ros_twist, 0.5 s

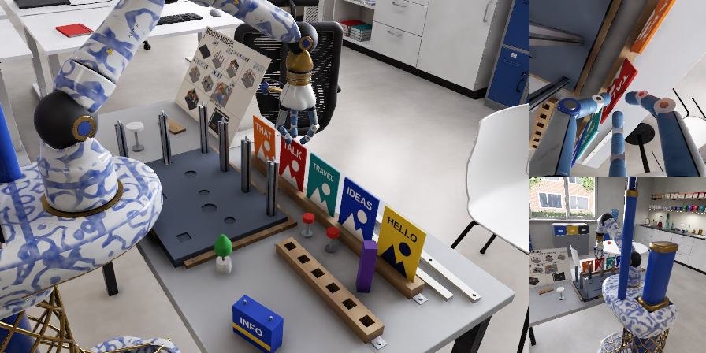R 589 -10 165, 0 0 -100, 100 1 0, 26, tips 0 -20 146, 19 10 146, -18 11 147. Base. Camera -68 -880 735, 46 71 -54, 84 -54 2

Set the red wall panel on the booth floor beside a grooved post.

twist: {linear: {x: 0.001, y: 0.001, z: -0.045}, angular: {x: 0.00, y: -0.02, z: 0.00}}
gripper: {position: 0.010}
thumb: {thumb_x: 0.000, thumb_y: 0.015, thumb_z: 0.000}
index: {index_x: -0.011, index_y: -0.006, index_z: 0.000}
middle: {middle_x: 0.011, middle_y: -0.007, middle_z: 0.000}
cmd_vel: {linear: {x: 0.000, y: 0.000}, angular: {z: 0.000}}
